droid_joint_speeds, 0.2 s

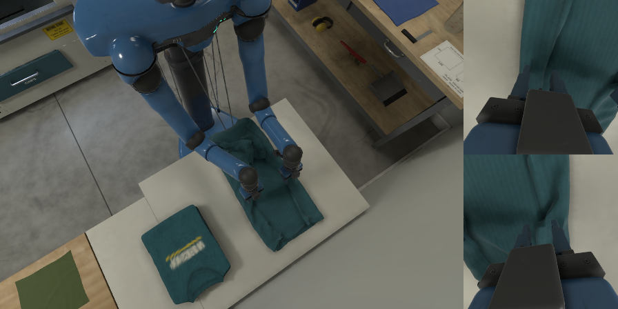R joints -19 24 92 -5 -101 17, 597 -59 58, 28 1 -96, 0 -100 -1, 40. L joints -9 23 94 -2 -101 9, 611 137 58, 27 -1 -96, 0 -100 1, 40. Torso joints 638. Base. Camera 685 -229 1243, -26 16 -95, 52 85 0

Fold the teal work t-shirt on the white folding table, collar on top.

[-0.05, -0.02, -0.27, -0.03, 0.20, 0.06, 0.57, -0.01, -0.05, -0.23, 0.01, 0.25, 0.03, 0.57, 0.000, 0.000, 0.000, 0.00]
